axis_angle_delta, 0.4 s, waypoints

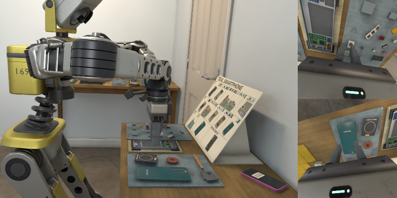R 374 -217 126, 0 0 -100, -6 100 0, 40. L 422 114 52, 1 0 -100, -5 100 0, 18. Base. Camera 308 -992 423, 5 97 -22, 100 -4 5

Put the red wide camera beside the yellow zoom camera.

right position: 0.0 0.0 0.0
left position: -4.1 9.3 -0.6; rotation: 0.16 0.64 0.75 0.7
base: 0.0 0.0 0.0
